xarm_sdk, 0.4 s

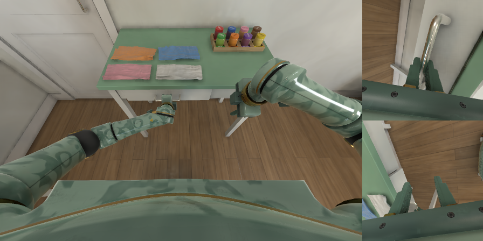R 425 -201 902, 34 -1 -94, -94 1 -34, 44. L 586 68 732, 82 1 -57, 57 2 82, 12. Base. Head 0 62. Camera 161 0 1284, 47 0 -88, 0 -100 0
right.set_servo_cartesian([424.7, -201.4, 901.8, -160.0, -0.2, -90.6])
right.set_gripper_position(339)
left.set_servo_cartesian([585.6, 68.3, 732.5, 124.6, 0.4, 91.0])
left.set_gripper_position(91)
base.move(0.0, 0.0, 0.0)
head.move(0.0, 61.9)

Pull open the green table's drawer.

right.set_servo_cartesian([423.8, -201.2, 902.5, -159.9, -0.3, -90.6])
left.set_servo_cartesian([539.6, 66.9, 731.0, 125.0, 0.7, 91.1])
left.set_gripper_position(0)
base.move(0.1, 0.0, 0.0)
